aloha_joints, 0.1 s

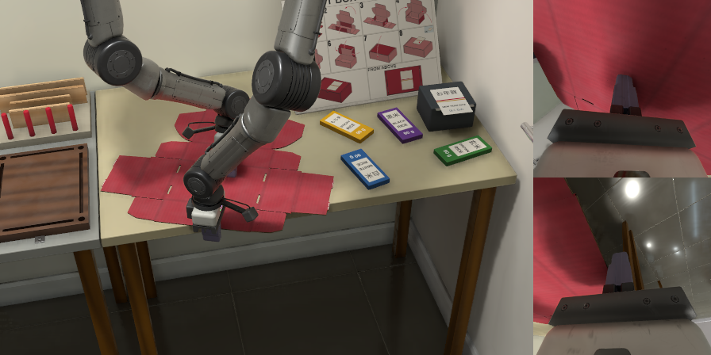R joints -37 -7 -39 55 -48 -38 165, -129 11 -4, 0 0 -100, -100 6 0, 0. L joints -10 1 -50 64 10 -73 134, 74 7 15, -38 2 -92, 92 -5 -38, 0. Torso joints 711. Base. Camera -1354 -324 1216, 76 13 -64, 14 -99 -3
[-0.173, 0.015, -0.881, 1.120, 0.173, -1.268, 2.333, 0.00, -0.649, -0.117, -0.685, 0.955, -0.833, -0.658, 2.874, 0.00, 0.711, 0.000, 0.000, 0.000]

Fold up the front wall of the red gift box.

[-0.166, 0.007, -0.882, 1.087, 0.171, -1.238, 2.328, 0.00, -0.657, -0.110, -0.685, 0.973, -0.825, -0.664, 2.864, 0.00, 0.710, 0.000, 0.000, 0.000]
